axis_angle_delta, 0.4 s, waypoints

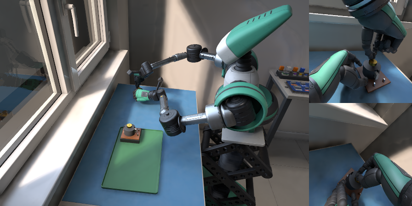R 631 -217 68, 7 -4 -100, 63 -78 8, 0, tips 18 41 121, 16 52 126, 7 44 67, -10 42 60, -21 40 54. L 604 -182 26, 41 -60 -69, -91 -33 -25, 25, tips 16 -19 124, 15 -74 126, 6 -44 74, -10 -40 66, -21 -39 60. Base. Camera 195 963 835, 21 -79 -58, -96 -29 4

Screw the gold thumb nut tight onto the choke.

right position: 0.0 -0.1 -0.5; rotation: -0.14 0.96 0.24 0.4; gripper: 1.6; thumb: -0.3 -1.7 0.3; index: -0.3 2.0 0.1; middle: -0.1 0.0 0.7; ring: 0.0 -0.1 0.4; little: 0.0 -0.1 0.4
left position: 0.0 0.1 -1.1; rotation: 1.00 -0.02 -0.02 0.9; gripper: 3.5; thumb: -1.4 1.0 -0.1; middle: 0.0 0.0 0.0; ring: 0.0 0.0 -0.1; little: 0.0 0.0 0.0
base: 0.0 0.0 0.0
